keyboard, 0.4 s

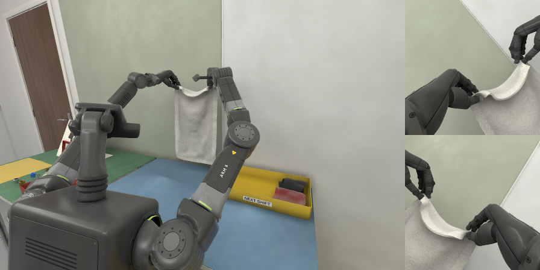R 38 12 989, -10 59 80, -7 -81 59, 2, tips 14 35 125, 22 51 126, 4 53 126, -13 47 122, -27 49 109. L -138 12 1045, 55 59 59, -41 81 -43, 3, tips 16 -36 126, 22 -54 127, 3 -53 127, -12 -47 122, -27 -49 109. Base. Camera 523, -1 27 96, 100 3 0

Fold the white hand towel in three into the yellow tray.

R> x2 L> x3 B -12 -108 -4.3
